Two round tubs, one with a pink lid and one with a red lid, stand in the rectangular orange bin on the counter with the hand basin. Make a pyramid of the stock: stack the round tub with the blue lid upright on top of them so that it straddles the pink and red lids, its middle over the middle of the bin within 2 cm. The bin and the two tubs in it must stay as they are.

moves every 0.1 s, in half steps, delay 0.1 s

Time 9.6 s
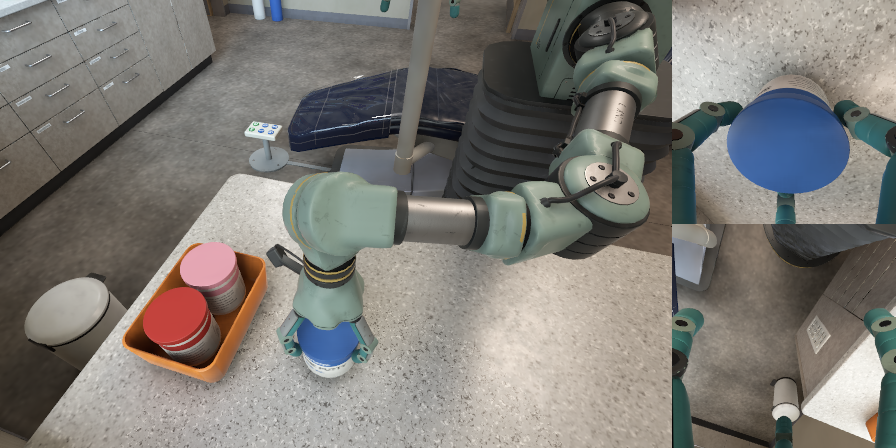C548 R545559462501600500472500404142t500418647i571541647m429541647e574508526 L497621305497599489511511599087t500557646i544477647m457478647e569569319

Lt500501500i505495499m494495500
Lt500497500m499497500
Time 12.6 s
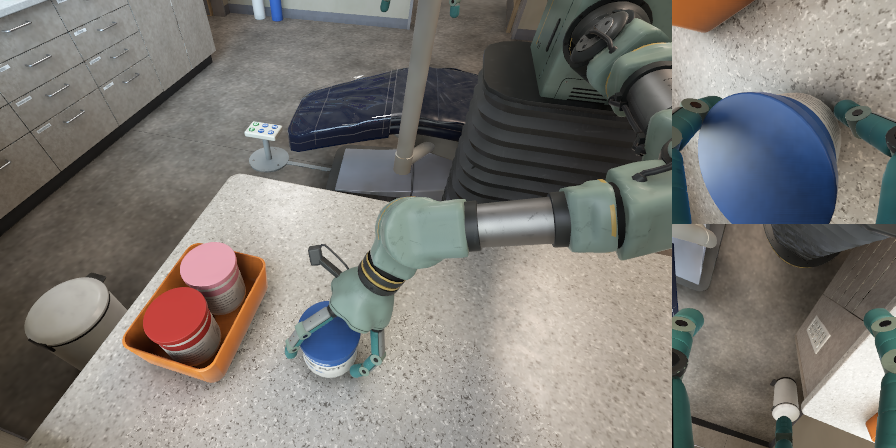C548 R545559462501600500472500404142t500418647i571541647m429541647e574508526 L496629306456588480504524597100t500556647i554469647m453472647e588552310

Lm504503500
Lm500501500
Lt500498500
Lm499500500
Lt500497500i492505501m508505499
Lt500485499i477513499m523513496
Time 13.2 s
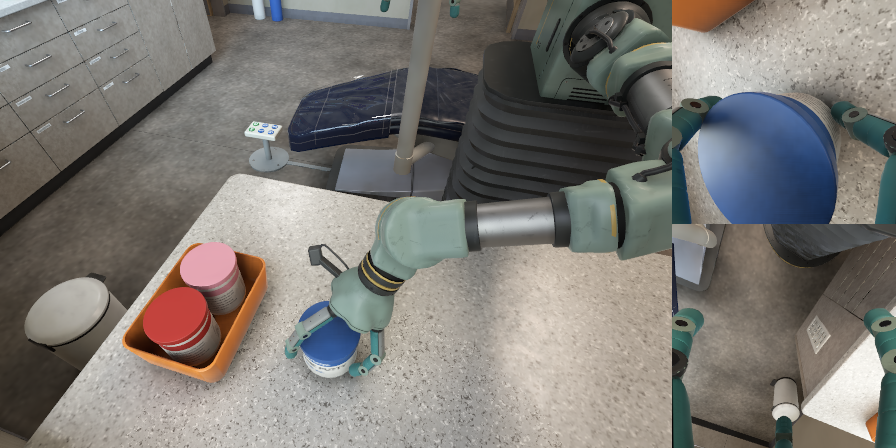C548 R545559462501600500472500404142t500418647i571541647m429541647e574508526 L496629306456588480504524597097t500553647i554469647m454474647e588552310

Lt500474496i464521495m535520490
Lt500472494i464520493m537521488
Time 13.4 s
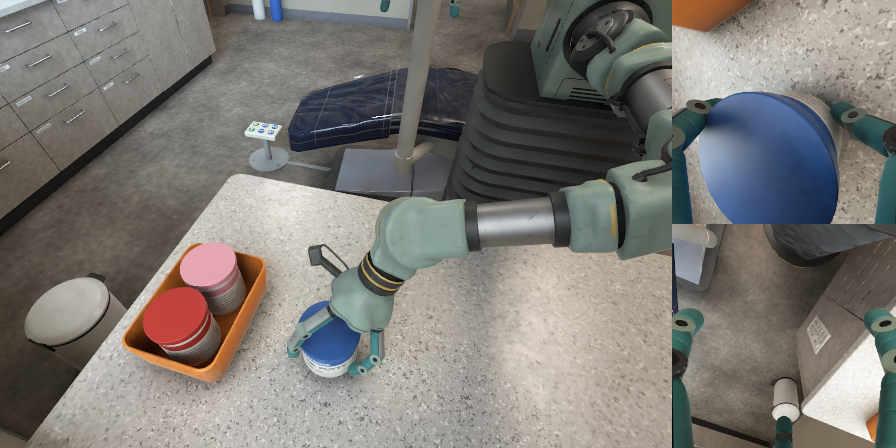C548 R545559462501600500472500404142t500418647i571541647m429541647e574508526 L496629306456588480504524597090t500553647i549472646m456475647e588552310

Lt500471494i469517495
Li473515497
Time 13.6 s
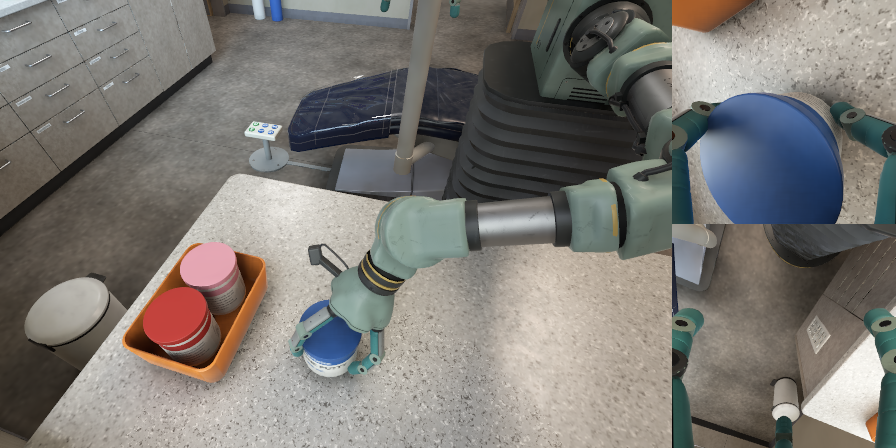C548 R545559462501600500472500404142t500418647i571541647m429541647e574508526 L496629306456588480504524597086t500552647i544474645m457476647e588552310

Li475515497m536521487
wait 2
L503490503
L503476503i475516497m536522487
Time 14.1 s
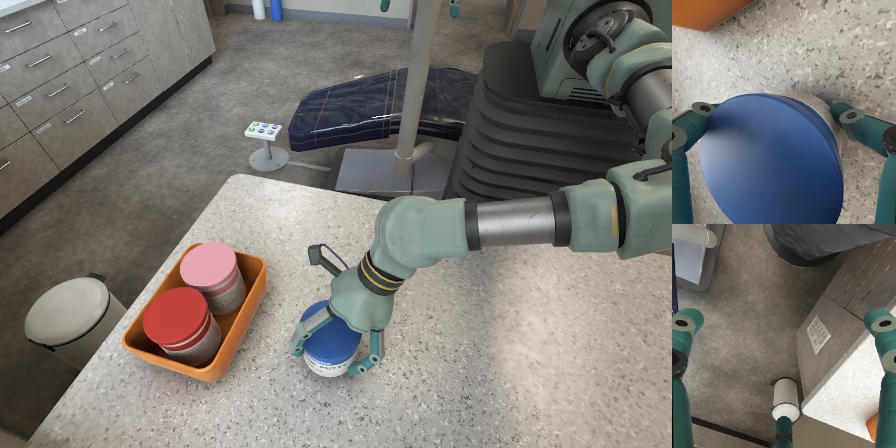C548 R545559462501600500472500404142t500418647i571541647m429541647e574508526 L496629306457588480504524597086t500552647i545474645m457476646e588552310

L503450503
L502422501m535523487
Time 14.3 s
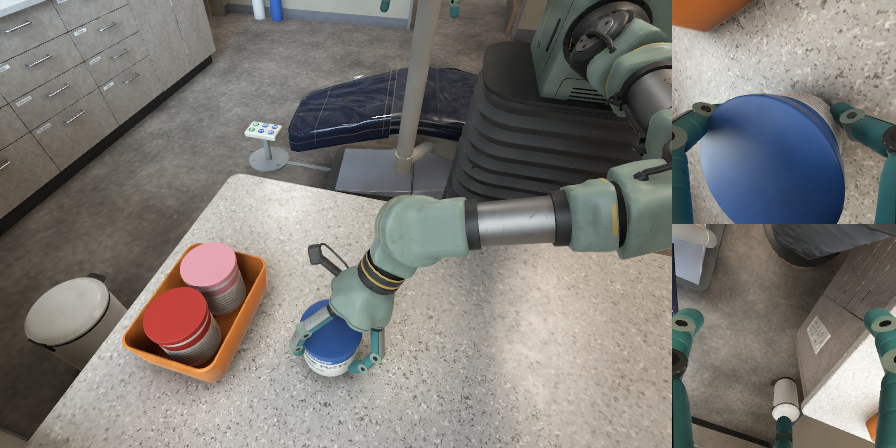C548 R545559462501600500472500404142t500418647i571541647m429541647e574508526 L496628306457588480504524597086t500552647i544474645m456476647e588552310

L502390501
L502370504i481511497m531526487
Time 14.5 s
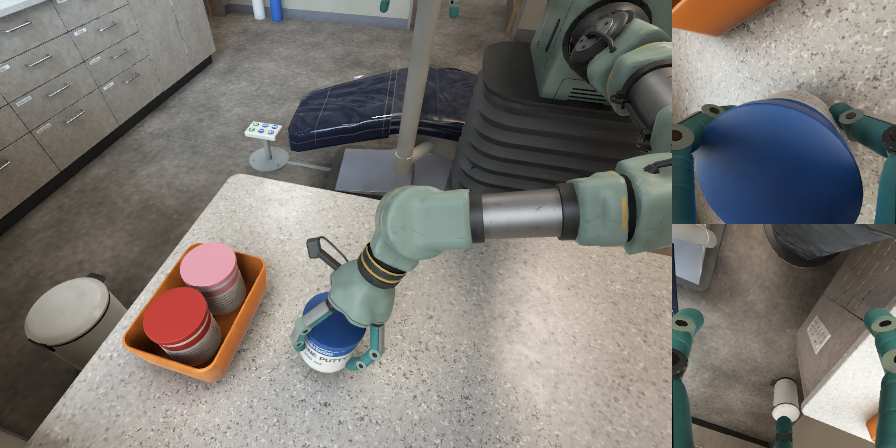C548 R545559462501600500472500404142t500418647i571541647m429541647e574508526 L496623306456588480504524597080t500551647i540478646m459475646e589550310

L498358506
L493362505m531527487
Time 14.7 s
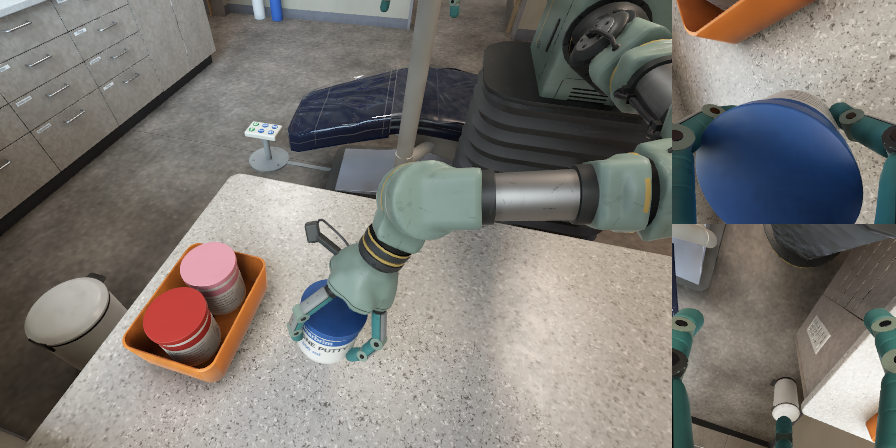C548 R545559462501600500472500404142t500418647i571541647m429541647e574508526 L496614306456588480504524597080t500551647i540478646m459475646e591548310

L489386506
L489416506t499471494i483511497m531528487
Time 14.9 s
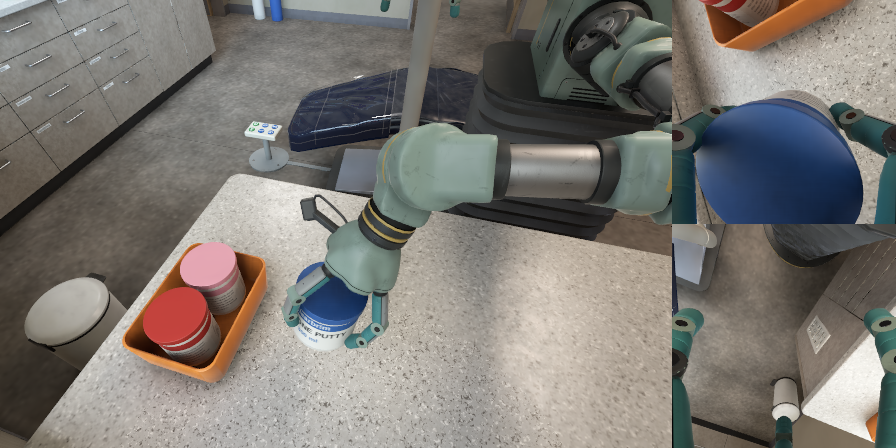C548 R545559462501600500472500404142t500418647i571541647m429541647e574508526 L495604306456587480504525597080t500552647i539478646m459476646e592545310

L493448505
Lt499472494i484510498m531529487
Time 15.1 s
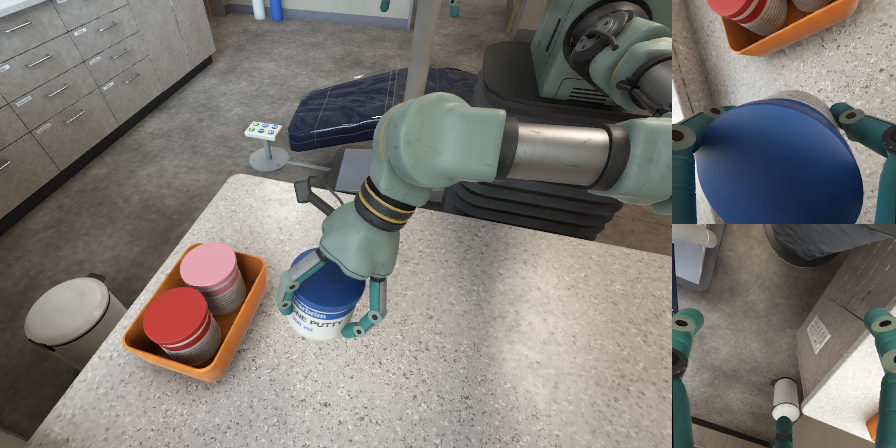C548 R545559462501600500472500404142t500418647i571541647m429541647e574508526 L494598306456588480504524597080t500552647i539478646m459476646e591545311

hold
Lt499472494i486509498m531529486
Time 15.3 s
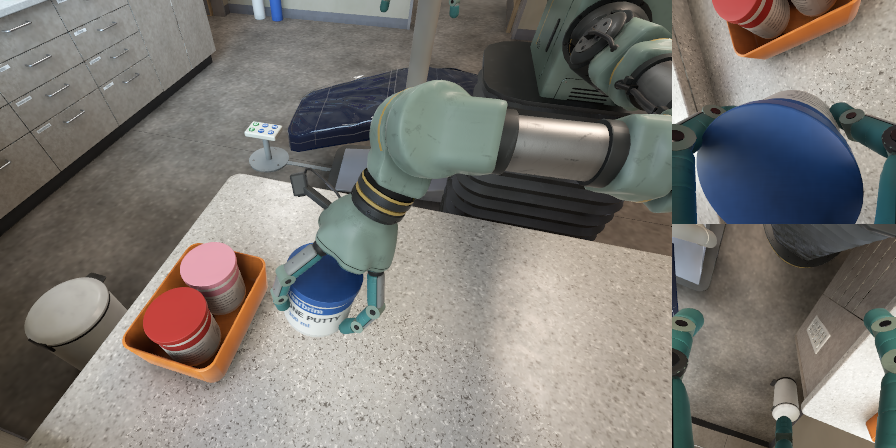C548 R545559462501600500472500404142t500418647i571541647m429541647e574508526 L494596306456588480504524597080t500552647i539478647m458477646e590545311

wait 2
Lt499471494i488509498m532529486
hold
L507492504t499472494i489508498m531530485
